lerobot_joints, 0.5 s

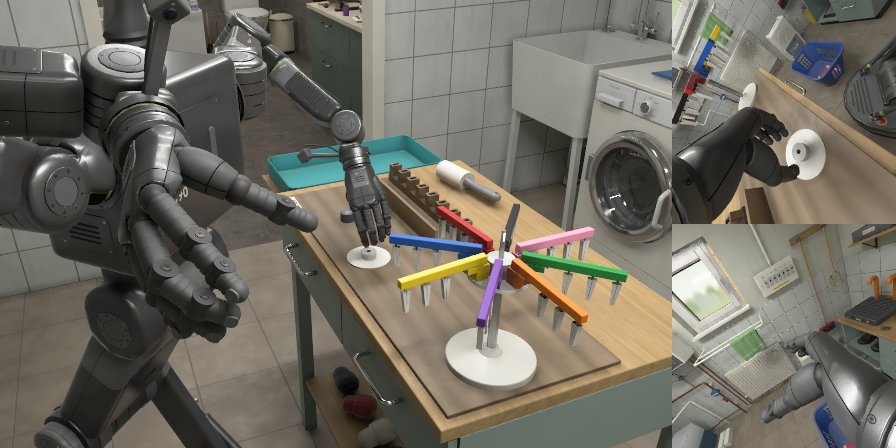R joints 5 125 17 136 -125 80 -11, 419 -376 507, 91 4 -42, 8 -99 8, 96, tips 15 -12 123, 21 106 124, 4 106 125, -13 107 122, -28 104 102. L joints 85 123 -122 127 110 -34 -84, 171 404 69, 17 9 -98, -50 86 0, 48, tips 15 -15 125, 21 -78 126, 4 -78 125, -13 -79 122, -27 -81 110. Torso joints 377. Base. Camera 617 -690 724, -38 80 -47, 91 41 -3
{"right_j1.pos": 5.2, "right_j2.pos": 125.0, "right_j3.pos": 16.9, "right_j4.pos": 136.4, "right_j5.pos": -125.0, "right_j6.pos": 79.6, "right_j7.pos": -10.7, "right_grip.pos": 100, "right_thumb_x.pos": 14.9, "right_thumb_y.pos": -12.0, "right_thumb_z.pos": 123.1, "right_index_x.pos": 21.1, "right_index_y.pos": 105.6, "right_index_z.pos": 124.2, "right_middle_x.pos": 3.9, "right_middle_y.pos": 106.3, "right_middle_z.pos": 125.3, "right_ring_x.pos": -12.5, "right_ring_y.pos": 106.7, "right_ring_z.pos": 121.6, "right_little_x.pos": -28.2, "right_little_y.pos": 104.4, "right_little_z.pos": 102.2, "left_j1.pos": 84.6, "left_j2.pos": 123.4, "left_j3.pos": -122.4, "left_j4.pos": 127.3, "left_j5.pos": 109.6, "left_j6.pos": -33.9, "left_j7.pos": -84.3, "left_grip.pos": 50, "left_thumb_x.pos": 15.0, "left_thumb_y.pos": -15.4, "left_thumb_z.pos": 124.8, "left_index_x.pos": 20.8, "left_index_y.pos": -78.2, "left_index_z.pos": 125.6, "left_middle_x.pos": 4.3, "left_middle_y.pos": -78.5, "left_middle_z.pos": 125.4, "left_ring_x.pos": -12.8, "left_ring_y.pos": -79.1, "left_ring_z.pos": 121.8, "left_little_x.pos": -27.4, "left_little_y.pos": -81.2, "left_little_z.pos": 109.5, "t1.pos": 377.3, "forward.pos": 0.0, "left.pos": 0.0, "turn_left.pos": 0.0}

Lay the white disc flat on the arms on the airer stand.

{"right_j1.pos": 5.3, "right_j2.pos": 125.0, "right_j3.pos": 16.9, "right_j4.pos": 136.5, "right_j5.pos": -125.0, "right_j6.pos": 79.7, "right_j7.pos": -10.6, "right_grip.pos": 100, "right_thumb_x.pos": 14.9, "right_thumb_y.pos": -12.0, "right_thumb_z.pos": 123.1, "right_index_x.pos": 21.1, "right_index_y.pos": 105.6, "right_index_z.pos": 124.2, "right_middle_x.pos": 3.9, "right_middle_y.pos": 106.3, "right_middle_z.pos": 125.3, "right_ring_x.pos": -12.6, "right_ring_y.pos": 106.7, "right_ring_z.pos": 121.6, "right_little_x.pos": -28.2, "right_little_y.pos": 104.3, "right_little_z.pos": 102.2, "left_j1.pos": 85.1, "left_j2.pos": 121.4, "left_j3.pos": -125.4, "left_j4.pos": 125.8, "left_j5.pos": 109.2, "left_j6.pos": -31.8, "left_j7.pos": -85.3, "left_grip.pos": 50, "left_thumb_x.pos": 15.2, "left_thumb_y.pos": -16.0, "left_thumb_z.pos": 124.8, "left_index_x.pos": 21.0, "left_index_y.pos": -77.4, "left_index_z.pos": 125.7, "left_middle_x.pos": 4.3, "left_middle_y.pos": -77.8, "left_middle_z.pos": 125.4, "left_ring_x.pos": -12.8, "left_ring_y.pos": -78.8, "left_ring_z.pos": 121.5, "left_little_x.pos": -27.4, "left_little_y.pos": -81.4, "left_little_z.pos": 109.5, "t1.pos": 377.3, "forward.pos": 0.0, "left.pos": 0.0, "turn_left.pos": 0.0}
